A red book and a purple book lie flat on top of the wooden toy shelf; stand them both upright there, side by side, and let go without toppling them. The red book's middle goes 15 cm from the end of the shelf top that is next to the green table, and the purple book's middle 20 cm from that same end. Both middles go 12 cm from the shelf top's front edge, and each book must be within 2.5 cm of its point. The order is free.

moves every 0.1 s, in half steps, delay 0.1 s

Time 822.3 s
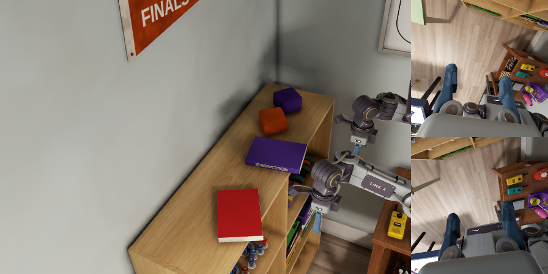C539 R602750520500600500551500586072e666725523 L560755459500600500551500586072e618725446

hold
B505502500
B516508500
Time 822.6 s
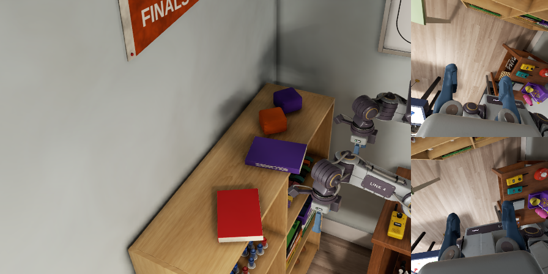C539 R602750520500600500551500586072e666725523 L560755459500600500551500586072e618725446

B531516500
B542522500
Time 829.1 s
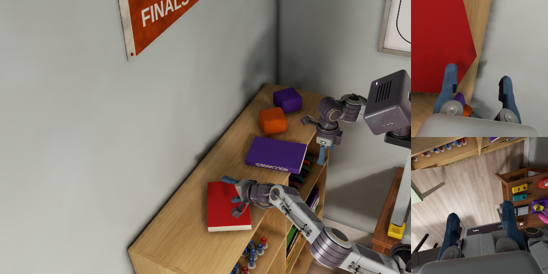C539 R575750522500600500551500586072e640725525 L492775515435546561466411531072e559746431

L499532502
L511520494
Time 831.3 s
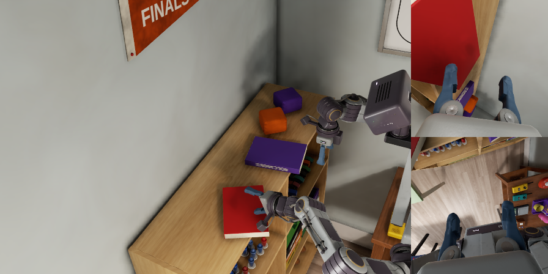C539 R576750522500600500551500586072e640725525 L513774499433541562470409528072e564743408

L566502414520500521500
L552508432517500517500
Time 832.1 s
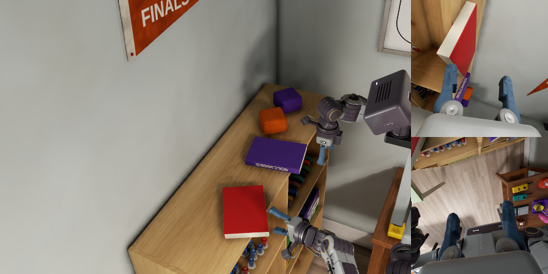C539 R576750522500600500551500586072e640725525 L528776480428518567487402512072e569761383

L502504484502498505500
L497502490501498503500
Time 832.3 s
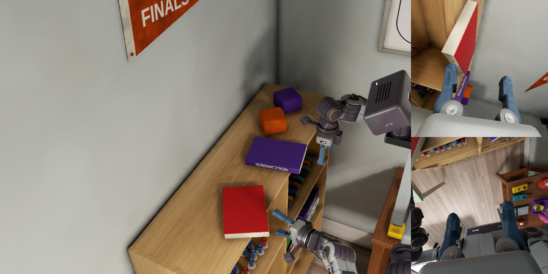C539 R576750522500600500551500586072e640725525 L529777478428514568490401510072e567769380

hold
hold
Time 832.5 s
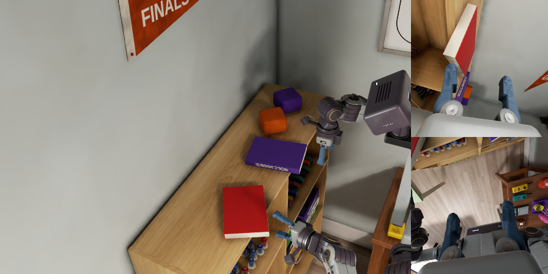C539 R576750522500600500551500586072e640725525 L529777477428514568491401510072e568771380

hold
L497518503503502503500
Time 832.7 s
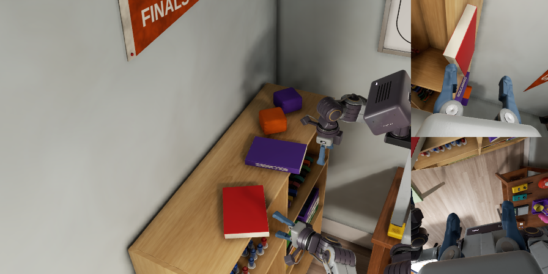C539 R576750522500600500551500586072e640725525 L529777477428513568491401509072e568772380

L493534506506502507500
L491550507508500507500
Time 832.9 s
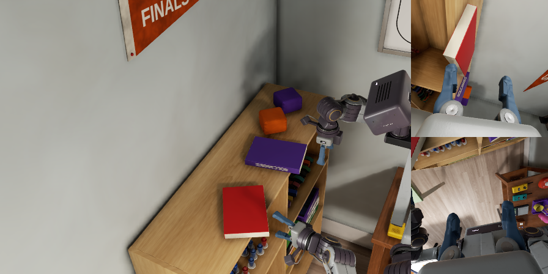C539 R576750522500600500551500586072e640725525 L529777477428513568491401509072e568772379

L491552505510500508500
L491552505511500511500
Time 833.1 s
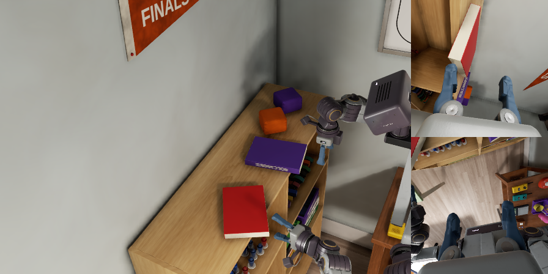C539 R576750522500600500551500586072e640725525 L528782478428510569493400507072e568776378

L487550506512500513500
L476542512511498511500
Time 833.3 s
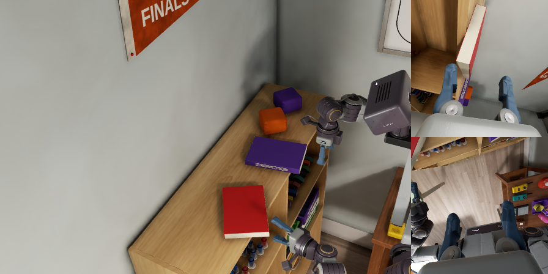C539 R576750522500600500551500586072e640725525 L528786479428507569495400504072e568779378

L465532518506498507492
L462520526503498503500
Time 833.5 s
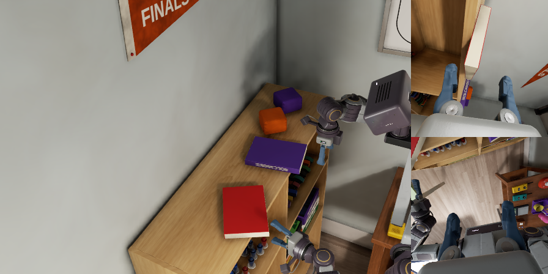C539 R576750522500600500551500586072e640725525 L526790480428502569498400501072e566781380

L466512527501500503482
L473508524
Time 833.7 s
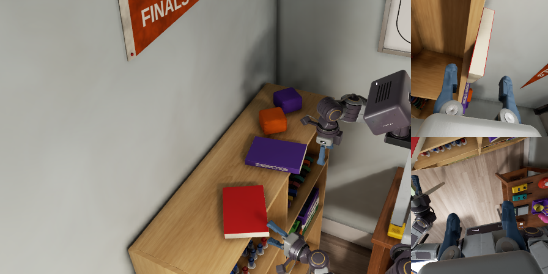C539 R576750522500600500551500586072e640725525 L523792482427500569500400500071e563781383

L479504520
hold
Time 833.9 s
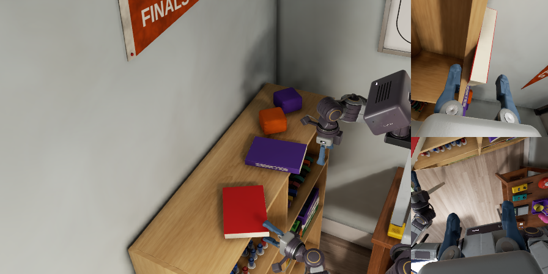C539 R576750522500600500551500586072e640725525 L521793484427500569500400500056e561780386

hold
hold
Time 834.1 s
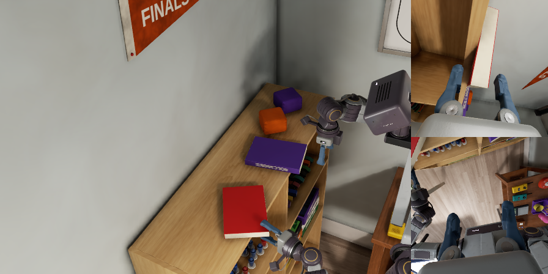C539 R576750522500600500551500586072e640725525 L519793485427500569500400500054e560780387

L500500500500500500460
L500500500500500500460
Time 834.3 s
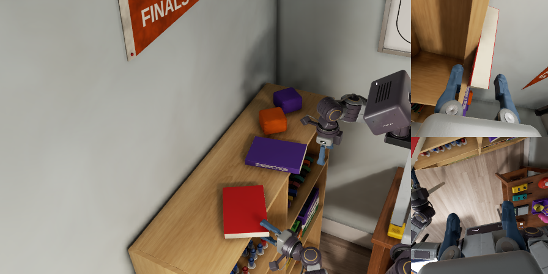C539 R576750522500600500551500586072e640725525 L519793485427500569500400500054e560780387

L500500500500500500460
L500500500500500500460
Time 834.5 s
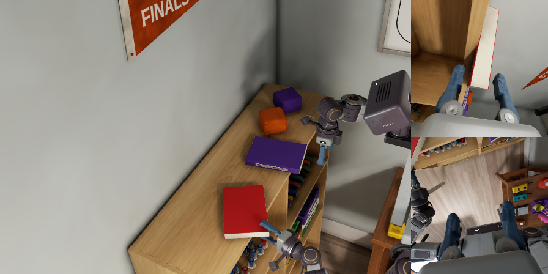C539 R576750522500600500551500586072e640725525 L519793485427500569500400500046e560780387

L500500500500500500460
L500500500500500500467
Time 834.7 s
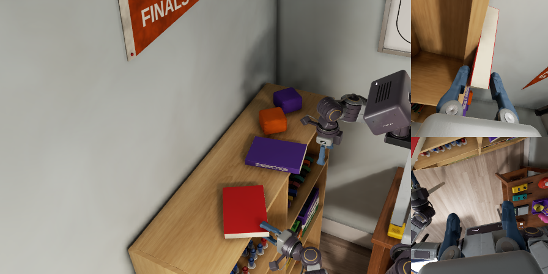C539 R576750522500600500551500586072e640725525 L519793485427500569500400500029e560780387

hold
L500498500
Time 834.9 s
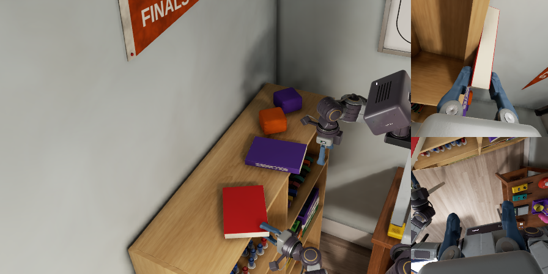C539 R576750522500600500551500586072e640725525 L519793485427500569500400500026e560780387

hold
hold
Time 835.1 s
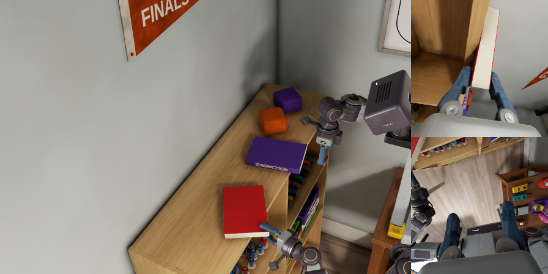C539 R576750522500600500551500586072e640725525 L519793485427500569500400500026e560780387

hold
hold
L499472502496502500500
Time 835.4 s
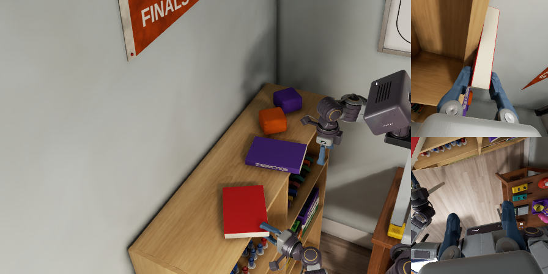C539 R576750522500600500551500586072e640725525 L519793485427500569500400500025e560780387

L499444502489504500500
L499412502487504501500
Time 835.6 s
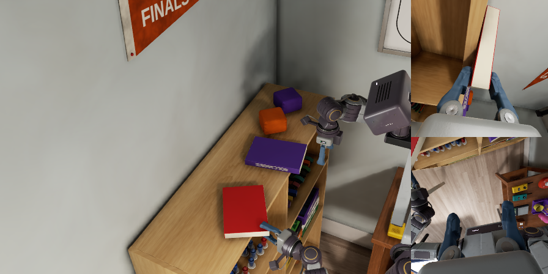C539 R576750522500600500551500586072e640725525 L519793486427501569500400501026e560779387

L497398497485506500500
L491396494478508502500
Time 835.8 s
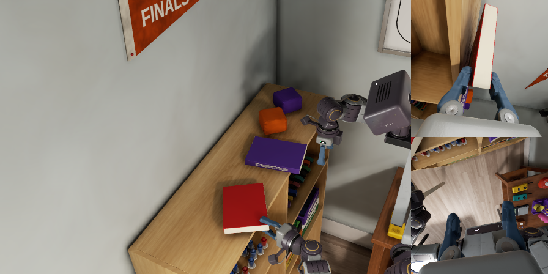C539 R576750522500600500551500586072e640725525 L519785486429505570500400506026e562776385

L484402492468510505500e508448507
L473408492463510507500
